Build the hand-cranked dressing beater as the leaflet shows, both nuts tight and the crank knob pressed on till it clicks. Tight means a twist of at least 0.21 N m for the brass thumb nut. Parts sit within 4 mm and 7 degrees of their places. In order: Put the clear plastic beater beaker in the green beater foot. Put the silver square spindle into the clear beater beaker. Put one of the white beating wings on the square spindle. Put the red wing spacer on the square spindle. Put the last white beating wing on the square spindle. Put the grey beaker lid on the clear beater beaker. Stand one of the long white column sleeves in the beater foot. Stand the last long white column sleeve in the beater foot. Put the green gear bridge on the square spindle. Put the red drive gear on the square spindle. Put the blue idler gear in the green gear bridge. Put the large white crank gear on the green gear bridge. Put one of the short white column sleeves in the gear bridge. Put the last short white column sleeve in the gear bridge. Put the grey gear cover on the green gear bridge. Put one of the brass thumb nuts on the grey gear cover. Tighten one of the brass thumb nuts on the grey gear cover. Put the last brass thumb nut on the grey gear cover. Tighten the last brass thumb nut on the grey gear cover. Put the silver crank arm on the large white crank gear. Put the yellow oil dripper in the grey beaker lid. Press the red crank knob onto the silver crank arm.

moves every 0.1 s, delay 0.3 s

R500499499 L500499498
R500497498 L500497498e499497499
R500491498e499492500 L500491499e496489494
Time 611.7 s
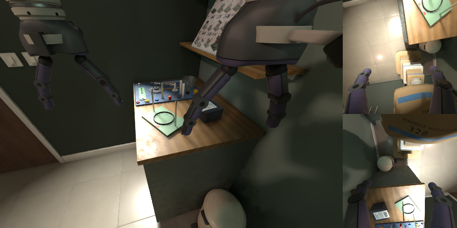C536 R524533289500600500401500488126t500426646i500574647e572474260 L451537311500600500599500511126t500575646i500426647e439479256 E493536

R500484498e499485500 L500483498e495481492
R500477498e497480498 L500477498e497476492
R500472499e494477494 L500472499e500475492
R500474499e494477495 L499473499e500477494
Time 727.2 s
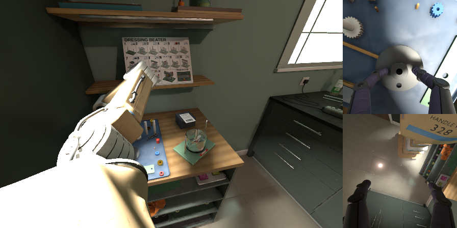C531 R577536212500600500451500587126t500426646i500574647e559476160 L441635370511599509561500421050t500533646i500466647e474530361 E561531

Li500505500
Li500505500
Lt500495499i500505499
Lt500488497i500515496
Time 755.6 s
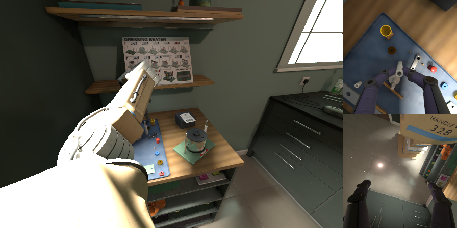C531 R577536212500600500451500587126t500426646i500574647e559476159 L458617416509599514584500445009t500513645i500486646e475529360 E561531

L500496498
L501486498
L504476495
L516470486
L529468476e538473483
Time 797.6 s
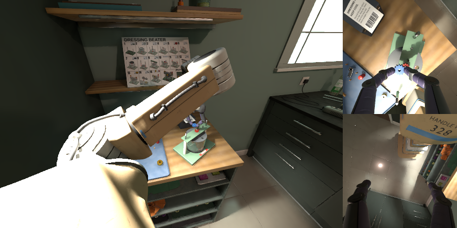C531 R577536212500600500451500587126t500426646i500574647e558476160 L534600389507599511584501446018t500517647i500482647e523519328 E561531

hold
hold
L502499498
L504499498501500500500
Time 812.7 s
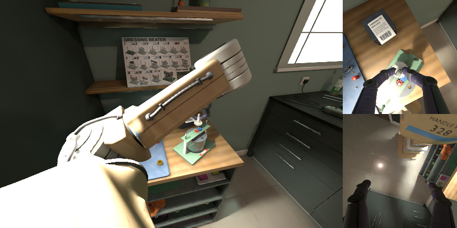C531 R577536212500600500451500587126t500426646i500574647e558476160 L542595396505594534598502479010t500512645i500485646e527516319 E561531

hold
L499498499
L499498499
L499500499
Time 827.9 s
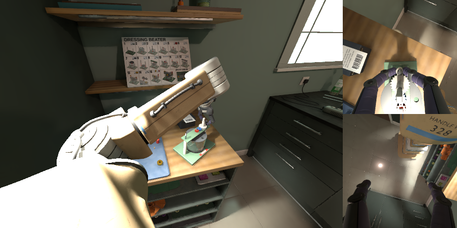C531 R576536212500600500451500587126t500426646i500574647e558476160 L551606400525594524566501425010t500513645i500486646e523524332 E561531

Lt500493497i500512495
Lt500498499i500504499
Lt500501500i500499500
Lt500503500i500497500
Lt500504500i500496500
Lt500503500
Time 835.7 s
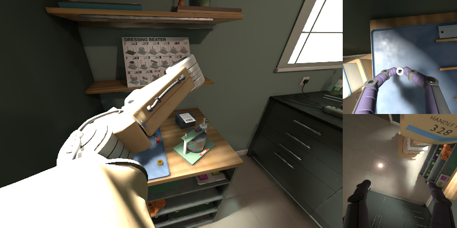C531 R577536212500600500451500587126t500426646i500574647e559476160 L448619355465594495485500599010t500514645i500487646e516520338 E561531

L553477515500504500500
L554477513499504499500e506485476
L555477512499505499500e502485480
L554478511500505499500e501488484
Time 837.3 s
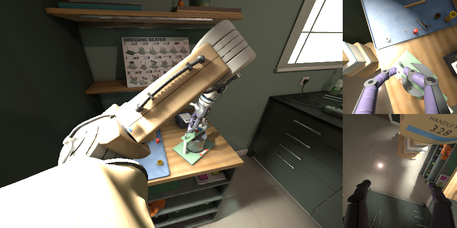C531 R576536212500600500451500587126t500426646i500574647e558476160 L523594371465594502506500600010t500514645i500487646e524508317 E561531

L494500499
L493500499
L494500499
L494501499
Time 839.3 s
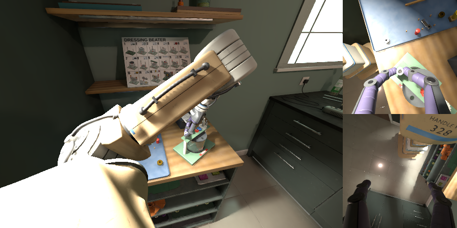C531 R577536212500600500451500587126t500426646i500574647e558476160 L519602371465594502506500600010t500514645i500487646e526512317 E561531

hold
L499498499
hold
hold
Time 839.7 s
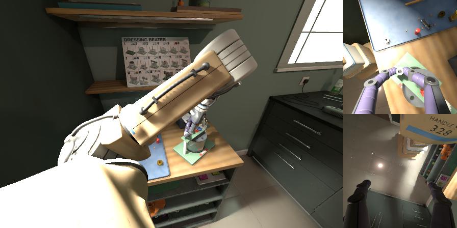C531 R576536212500600500451500587126t500426646i500574647e558476160 L519601371466594502506500600010t500514645i500487646e526511317 E561531

hold
L500499500
L500500500
L499500500
L498500499
hold
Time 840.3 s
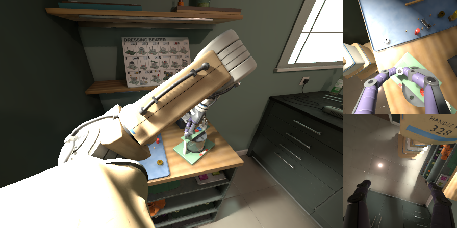C531 R577536212500600500451500587126t500426646i500574647e558476160 L519601371465594502506500600010t500514645i500487646e526511317 E561531

L499500498
L499500498
L499500498
L500499498
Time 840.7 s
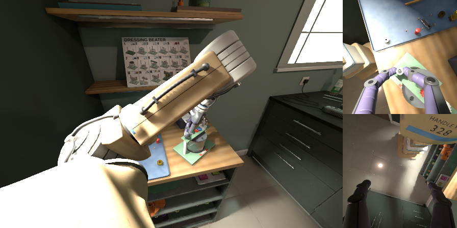C531 R577536212500600500451500587126t500426646i500574647e558476160 L519602371466594502506500600010t500514645i500487647e526512317 E561531

L500500498
L500500499
hold
L499499499
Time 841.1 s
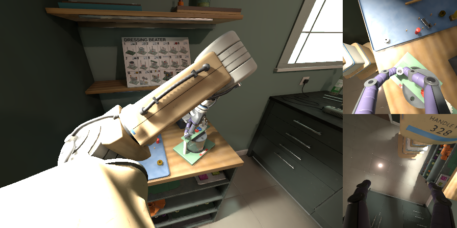C531 R577536212500600500451500587126t500426646i500574647e558476160 L519602371466594502506500600010t500514645i500487646e526512317 E561531

hold
L499499499
hold
L499499499
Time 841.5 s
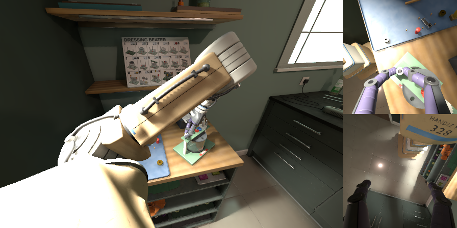C531 R577536212500600500451500587126t500426646i500574647e558476160 L519602371465594502506500600010t500514645i500487647e526512317 E561531

hold
L499500499
L499501499
L499503499
L499503499
L499503499
L499503499
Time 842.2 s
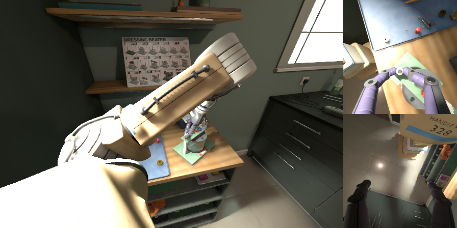C531 R577536212500600500451500587126t500426646i500574647e558476160 L519603371465594502506500600010t500514645i500487647e526513318 E561531

L499504499
L499504499
L499502499i500515494
hold
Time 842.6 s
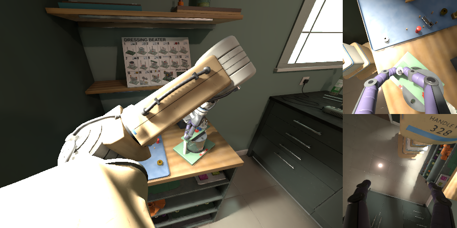C531 R577536212500600500451500587126t500426646i500574647e558476160 L519605371465594502506500600010t500514645i500487647e527514318 E561531

hold
Lt500494498i500509497
Lt500499500i500501500
Lt500502500i500498500
Lt500504500i500496500
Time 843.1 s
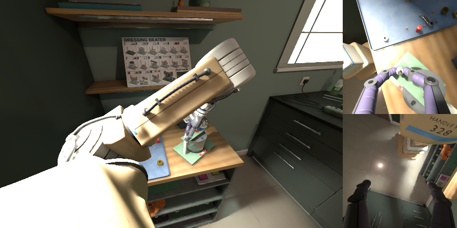C531 R577536212500600500451500587126t500426646i500574647e558476160 L519607371466594502506500600010t500514645i500487647e527515318 E561531

Lt500504500i500496500
Lt500503500i500497500
Lt500501500i500497500
hold
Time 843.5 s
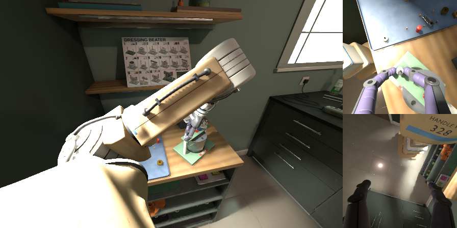C531 R577536212500600500451500587126t500426646i500574647e558476160 L519607371466594502506500600016t500517646i500484647e527515318 E561531

hold
Lt500501500
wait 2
L499493499
L499480499
L491474500500503499500t500509500i500491500
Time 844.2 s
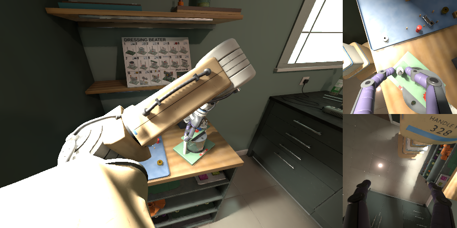C531 R577536212500600500451500587126t500426646i500574647e558476160 L519607371465594502506500600022t500520646i500481647e527515318 E561531

L472480503500508497500
L454491506500512495500
L443504508499516495500
L438513509498518495500
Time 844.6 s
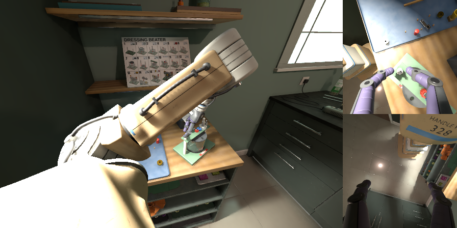C531 R576536212500600500451500587126t500426646i500574647e558476160 L514599372468595504511500599034t500526646i500475647e525510315 E561531

L437517510498517495500e487506531
L436517510498517495500e479505539
L438517509498518495500e471507544
L437517509498518495500
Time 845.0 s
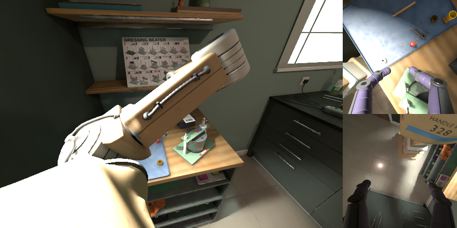C531 R577536212500600500451500587126t500426646i500574647e558476160 L488604376478597508535500594040t500529646i500472647e522511324 E561531

L436517509498518495500
L437517509497517496500
L439517509497517496500
L438518508497517496500
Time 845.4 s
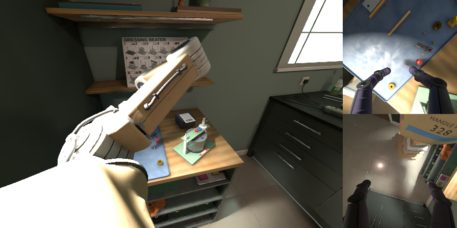C531 R577536212500600500451500587126t500426646i500574647e559476160 L461612381488599508559500581040t500529646i500472647e505515344 E561531

L438518508497517497500
L441518507497516497500
L444518507497515497500
L453516507498513498500
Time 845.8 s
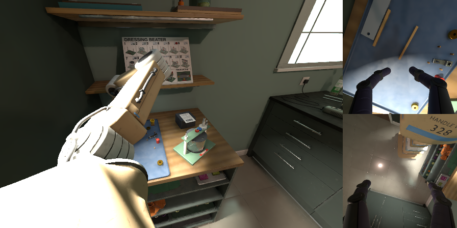C531 R577536212500600500451500587126t500426646i500574647e559476159 L435621385496600504578500563040t500529646i500472647e479524358 E561531

L465515504499509499500
L480510502500505499500
L492503501500502500500
L499499500
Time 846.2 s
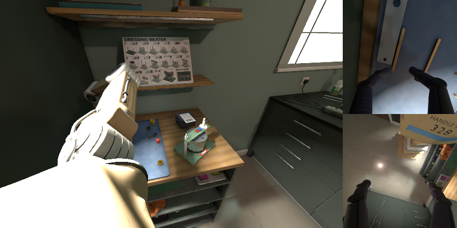C531 R577536212500600500451500587126t500426646i500574647e560476159 L415629388500600500588500547040t500529646i500472647e455534360 E561531

hold
hold
hold
L500503499
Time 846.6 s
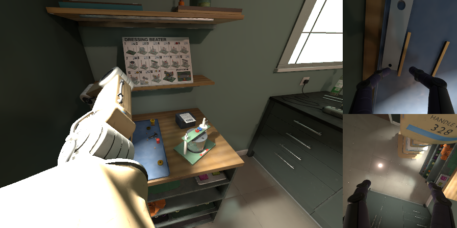C531 R577536212500600500451500587126t500426646i500574647e559476160 L412630389500600499589500546040t500529646i500472647e452535360 E561531

L500507499
L500508499
L500508499
L500507499
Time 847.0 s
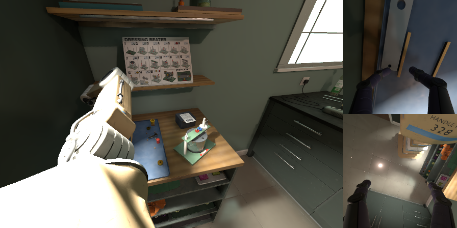C531 R577536212500600500451500587126t500426646i500574647e559476160 L412632389500600499589500546040t500529646i500472647e451536360 E561531

L499506499
hold
hold
hold
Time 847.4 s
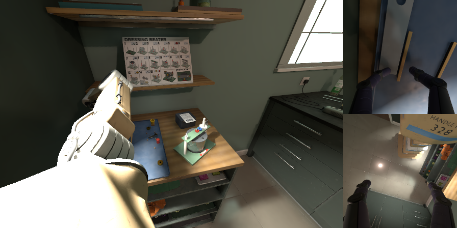C531 R577536212500600500451500587126t500426646i500574647e559476160 L412636389500600499589500546040t500529646i500472647e450538360 E561531

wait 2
L501500498
L502499494
L503499489
L503499484
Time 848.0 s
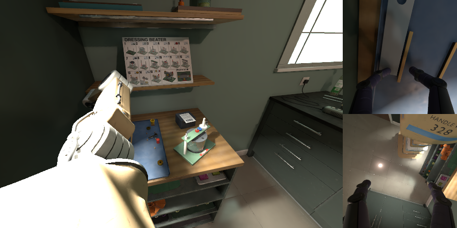C531 R577536212500600500451500587126t500426646i500574647e559476160 L412636389500600500589501546040t500529646i500472646e450538360 E561531

L504498481
L504498480
L504499480500501500500
L504499479
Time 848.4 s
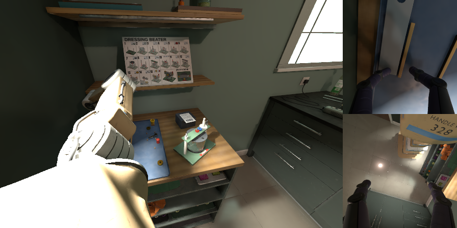C531 R577536212500600500451500587126t500426646i500574647e559476160 L414636383500600500589500546040t500529646i500472647e455537361 E561531

L504499479
L504499480
L504499480
L504499480
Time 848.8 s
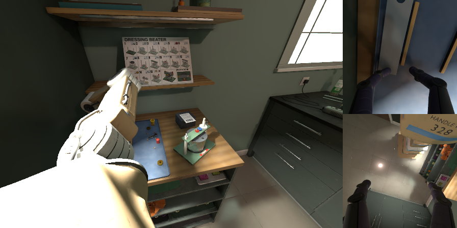C531 R577536212500600500451500587126t500426646i500574647e559476160 L416636375500600500589500545040t500529646i500472647e459536361 E561531

L505499480i500499500
L505499480
L505499480
L506499481
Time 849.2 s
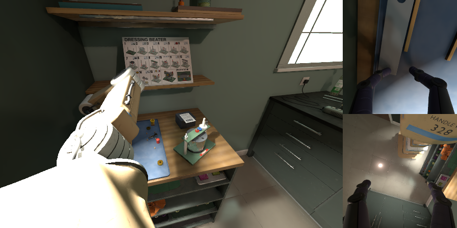C531 R577536212500600500451500587126t500426646i500574647e559476160 L418636367500600500589500545040t500529646i500472647e462536362 E561531

L507499481
L508499482
L508500482i500498501
L509500481
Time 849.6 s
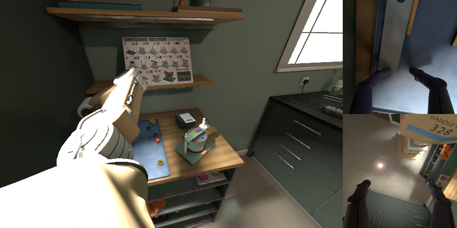C531 R577536212500600500451500587126t500426646i500574647e559476160 L420636359500600500589500545040t500529646i500472646e464536362 E561531

L510499482
L512499483
L512500484
L513500485
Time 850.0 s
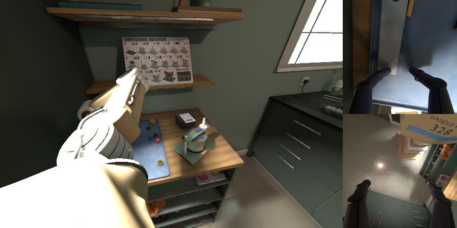C531 R577536212500600500451500587126t500426646i500574647e559476160 L424636352499600500589500545040t500529646i500472647e467535362 E561531

L514500486
L513500489
L511500490i500501500
L507500494
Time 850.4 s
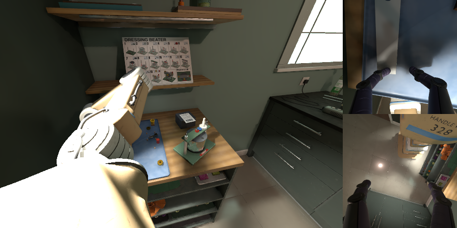C531 R577536213500600500451500587126t500426646i500574647e559476160 L430636346499600500589501545041t500529646i500471647e470535362 E561531

hold
Li500502500
hold
L500497499500500500500
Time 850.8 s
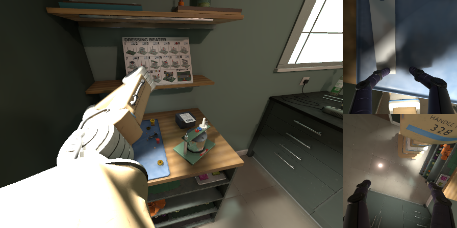C531 R577536213500600500451500587126t500426646i500574647e559476160 L433636343499600500589501545042t500529646i500470647e472534362 E561531

L499489500501500499500i500503500
R500500498 L497481503t500501500i500501500
L486483513503501501500i500499500
L475488524506502502500
L471491528507502502500
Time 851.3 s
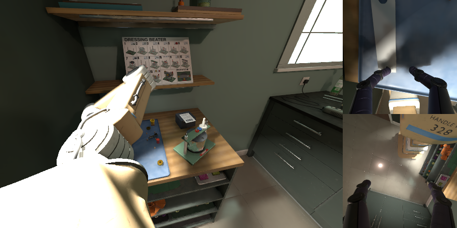C531 R577536212500600500451500587126t500426646i500574647e559476160 L432632344500600500589500545040t500529646i500472647e472532361 E561531

L471493526507502502500
L478497520506502502500
R500499498 L486500513504501502500
L493501505
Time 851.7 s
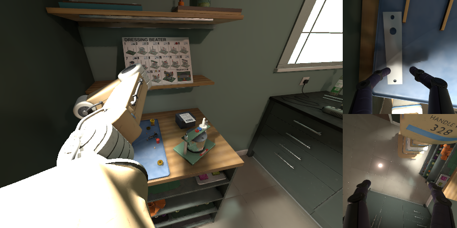C531 R577536213500600500451500587126t500426646i500574647e559476160 L421629356497600509591499542042t500530646i500471647e467532361 E561531

hold
hold
L500498499501501500500
hold
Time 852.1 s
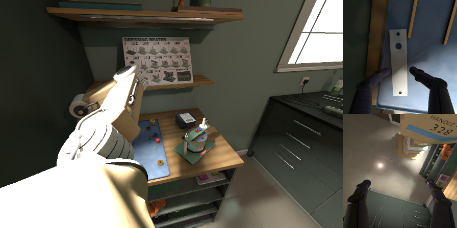C531 R577536212500600500451500587126t500426646i500574647e559476160 L417629360495599512591499541042t500530646i500471647e464533362 E561531

hold
L499507498
L499515498
L499515498500499501500
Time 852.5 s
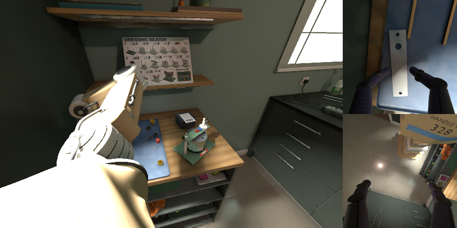C531 R577536212500600500451500587126t500426646i500574647e559476160 L417629360495599513591499540042t500530646i500471647e464533362 E561531

L500512498
L500507498
hold
hold
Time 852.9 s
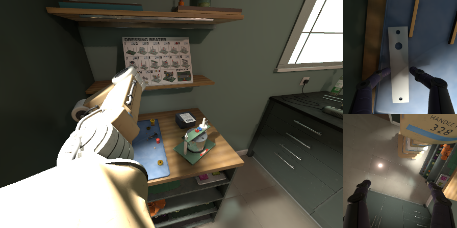C531 R577536213500600500451500587126t500426646i500574647e559476160 L417636359495599513591499541042t500530646i500471647e462535362 E561531

Lt500496500i500505500
hold
Lt500496500i500505500
Lt500496500i500499500
Lt500496501i500499500
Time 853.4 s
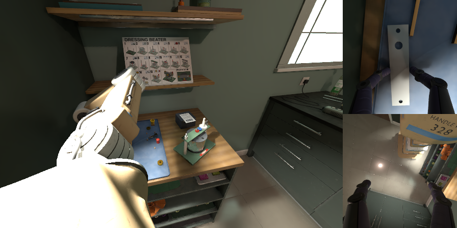C531 R577536212500600500451500587126t500426646i500574647e559476160 L417637359495599513591500541038t500528646i500473647e462535362 E561531

Lt500496501
Lt500495500
Lt500494500
Lt500493500
Lt500494500
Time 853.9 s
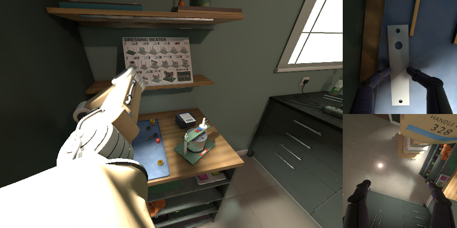C531 R577536213500600500451500587126t500426646i500574647e559476160 L417636360495599513591500541033t500522647i500473647e462535362 E561531

Lt500494498i500509498
Lt500485493i500523492
Lt500477487i500536484
Lt500474486i500538482
hold
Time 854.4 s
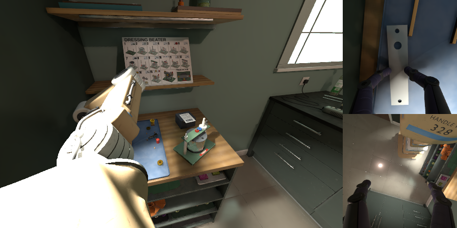C531 R577536213500600500451500587126t500426646i500574647e559476160 L417636360495599513591499541028t500518647i500474647e462535362 E561531

hold
L503489500500502500500
L510478502500504500500
L526473506500508500500
L542471511500513499500
L550471514500516500500t500484492i500527486
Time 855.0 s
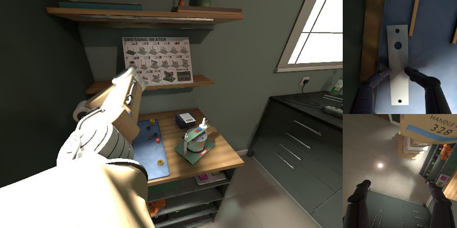C531 R577536213500600500451500587126t500426646i500574647e560476160 L418633360494599513592500539028t500518646i500473647e466533362 E561531

L553473516500518499500t500487495i500521490
L541480512500514499500t500508506i500494506
L520489505500507499500t500506506i500495506
Lt500504504i500497504
